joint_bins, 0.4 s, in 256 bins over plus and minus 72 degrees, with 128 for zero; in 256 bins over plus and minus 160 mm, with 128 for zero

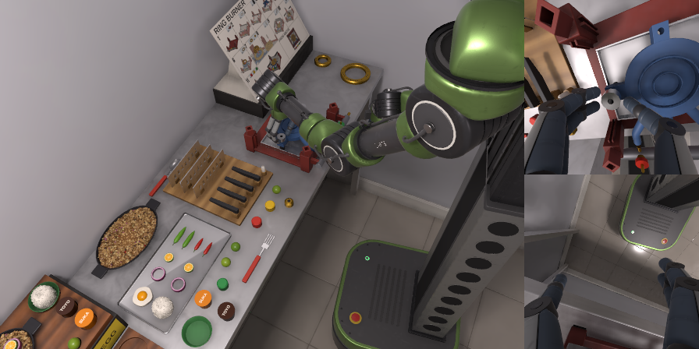R joints -3 -40 115 -42 -67 -92, 215 -282 867, 1 0 -100, -35 94 -1, 126, tips 0 -74 145, 12 73 147, -12 73 146. L joints -38 30 58 30 -86 94, 504 -157 942, 9 14 -99, -53 -83 -17, 32, tips 0 25 146, 12 -24 146, -12 -24 147. Torso joints 786. Base. Camera 180 736 2011, 25 -54 -80, -95 -31 -9

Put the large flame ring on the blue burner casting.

128 128 128 128 128 128 255 128 128 128 128 128 128 128 128 128 125 122 137 100 158 208 64 128 128 128 128 128 128 128 128 128 128 128 128 128
